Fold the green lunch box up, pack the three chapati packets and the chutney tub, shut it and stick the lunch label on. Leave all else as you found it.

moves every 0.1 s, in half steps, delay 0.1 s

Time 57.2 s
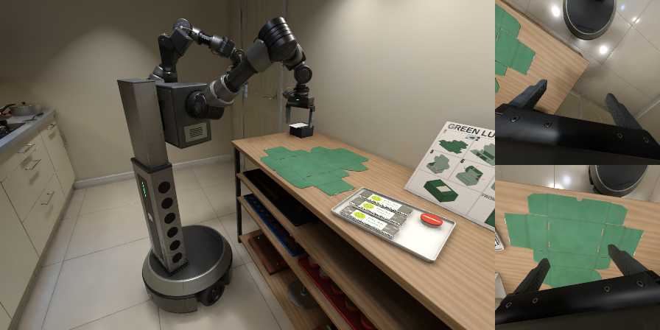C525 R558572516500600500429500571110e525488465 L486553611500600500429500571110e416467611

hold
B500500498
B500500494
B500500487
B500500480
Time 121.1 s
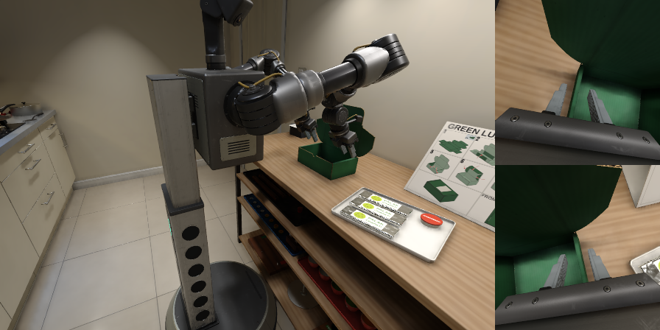C525 R611598490548585522543500410040e594503429 L584597541547585524546500411040e527506569

R500452500e500452500 L500454500e500454500
R500452500e500452498 L500452500e500452500
R500452500e500452498 L500452500e500454500
R500454500e500454498 L500454500e500454500
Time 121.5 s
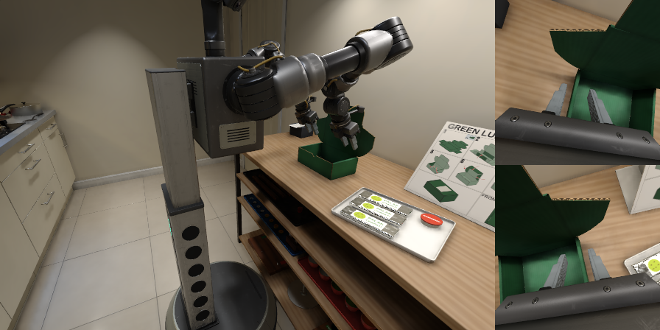C525 R611588490548585522543500410040e594493429 L584587541547585524546500411040e527496569

R500456500e500456500 L500456500e500456500
R500458500e500458500 L500458500e502458500
R498458500e500456500 L500458500e502458500
R498456500e500454500 L500454500e500456500
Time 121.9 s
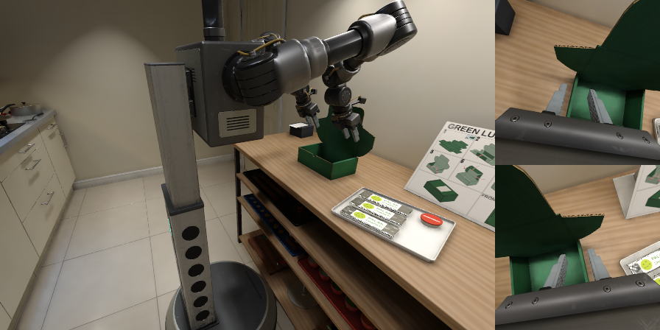C525 R611579490548585522543500410040e594482429 L584578541547585524546500411040e527485569

R500456500e500456498 L500454500e500456500
R500458500e502460498 L498458498e502458500
R500468500e502464502 L498470498e504464498
R500480500e502476502 L500480500e504476498
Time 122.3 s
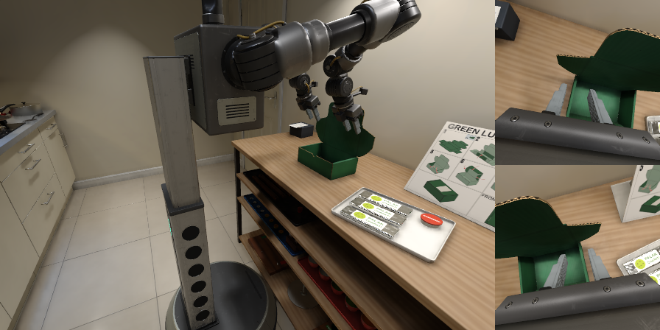C525 R611571490548585522543500410040e594476429 L584570541547585524546500411040e527479569

Re500488502
hold
L500500500
hold
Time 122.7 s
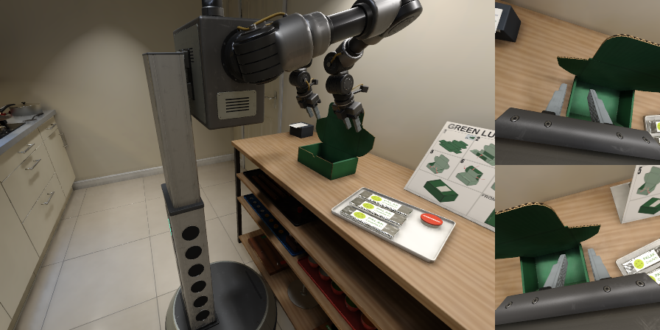C525 R611570490548585522543500410040e594473429 L584569541547585524546500411040e527476569

hold
R503514488 L489502513500500500496
R506530475 L478506526
R509540467 L473508534
R508540469500500500523 L473508534500502500500
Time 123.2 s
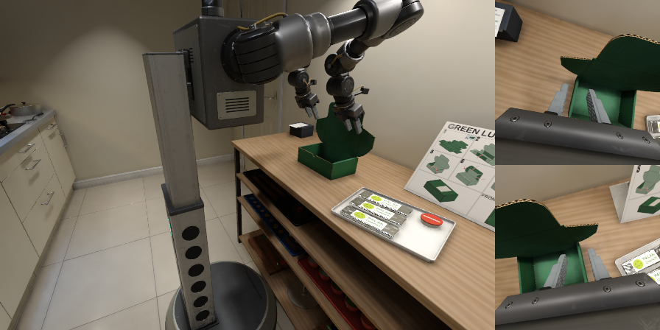C525 R612573488548585522542500409040e595475428 L582569543547585524546500411036e526476572

R507540467e519540464 L473508534502514502500
R507540467e521550460 L474508532502526504500
R509540467e519550460 L478508532502544506500
R510540469e513538465 L485508533501558508500
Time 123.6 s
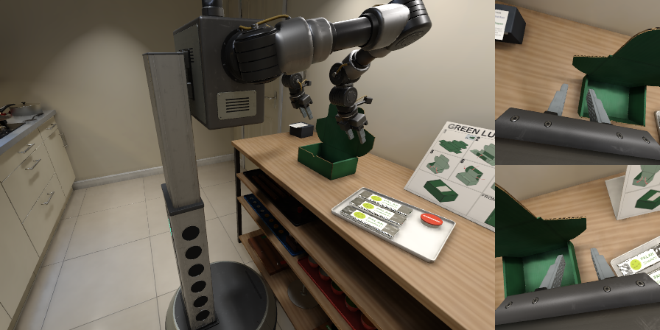C525 R613581482548585522543500409056e599483422 L577571550548585521539501408036e519478580

R508540469e510532473 L495508535501566508500
R508540469 L507504536501568508500
R508540469e509540463 L518502531502568506500
R511540465500496500500e512550449 L528500522502568506500
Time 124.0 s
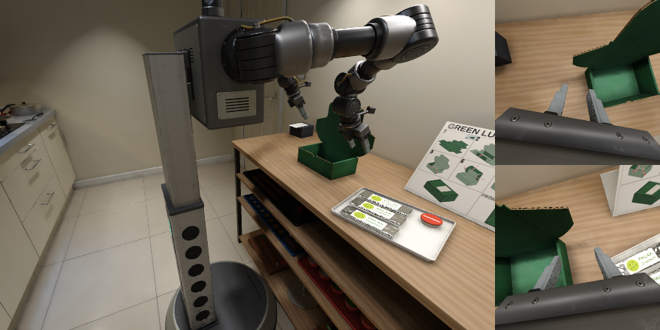C525 R615589475548585522543499409063e601492414 L576573558547588500493503400036e502482595

R511536463492476503500 L533500515503568508500
R509534461484454503500e508530423 L537498513503568508500
R507528459478440506500e506524417 L535496513503568508500
R507526455478436506500 L533496517503568508500
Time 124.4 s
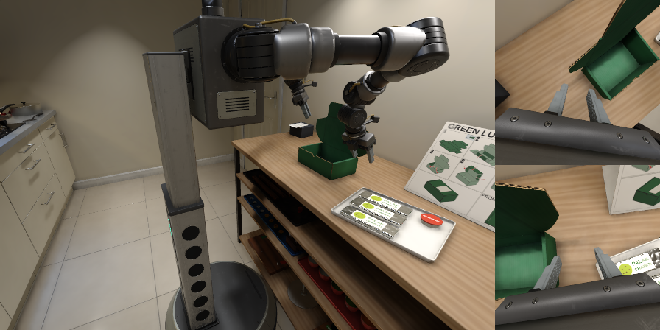C525 R617596469544586524555495417063e603497405 L581573560540590483454504411036e502483595

R509518455478434506500 L533496517503568508500
R508516453478434504500e496504442 L531498516503566508500e562506451
R508512451478436504500e496502450 L527500512502556506500
R508514447478436506500e497500460 L519500511500540504500
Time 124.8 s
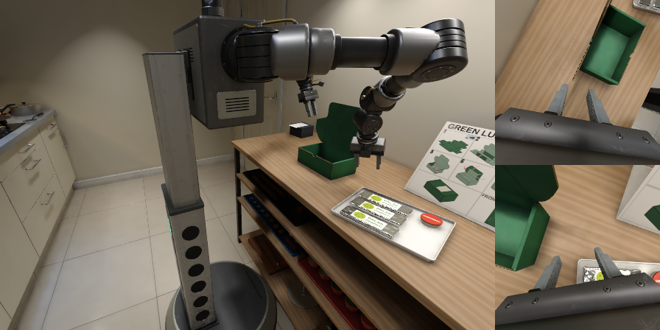C525 R618600460530592527585487449063e603499391 L588572564524592470419501441036e512482587

R510512447476436506500e496502468 L510498505500522502500
R508512449476436506500
R506510449476436504500e499504490
R508510447476436504500e500504496 L498500502
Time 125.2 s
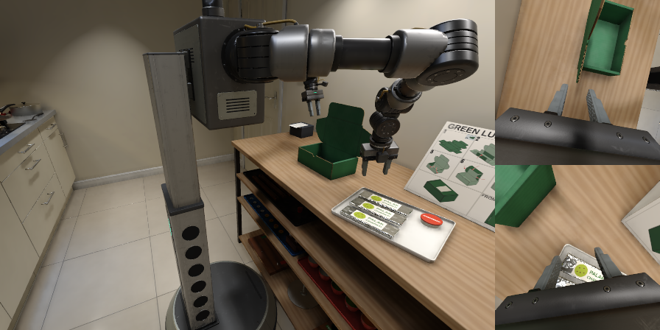C525 R620603450515596522599486492063e602500385 L591572565516593466410500457036e518483582

R510512447478438506500e502504500
R512512447478438506500e500504506
R512514445476436506500e501502514 Le500498500
R510510447478438504500 Le500506502
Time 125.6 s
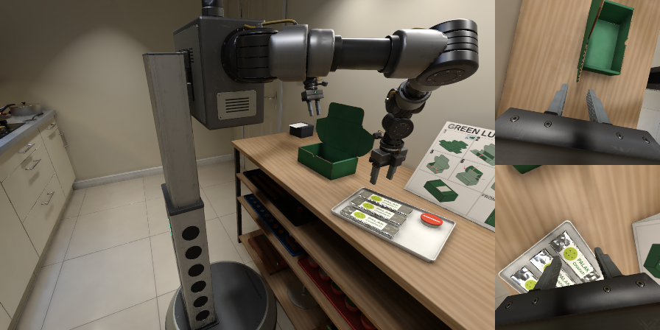C525 R622605440504599512593492535063e602500384 L591572565516593466410500457036e518483582

R509508457482454503500
R508506469490472501500
R505502484496488500500
hold
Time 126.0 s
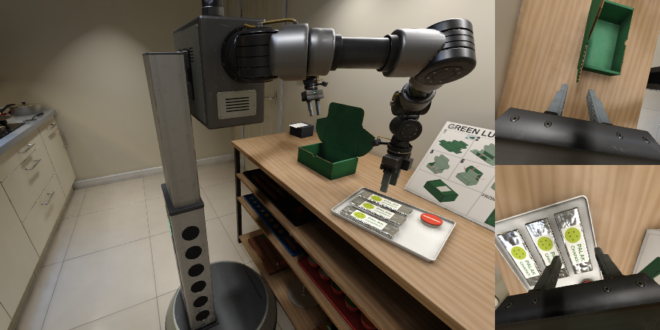C525 R624607431500600501576500565063e602500387 L591572565516593466410500457036e518484582

R500500498
hold
hold
hold
